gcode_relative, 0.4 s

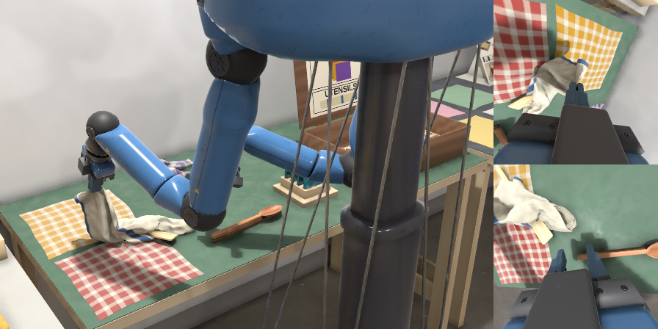R 399 89 905, 27 18 -95, 5 -98 -17, 41. L 549 345 970, 47 0 -88, 88 0 47, 2. Base. Camera -818 840 1678, 74 -53 -42, -59 -81 -1

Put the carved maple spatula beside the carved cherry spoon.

T1 G91 G1 X4.6 Y13.5 Z0.8 A-1.6 B-2.9 C13.8 S40.9
T2 G91 G1 X0.0 Y0.0 Z0.0 A0.0 B0.0 C0.0 S3.1
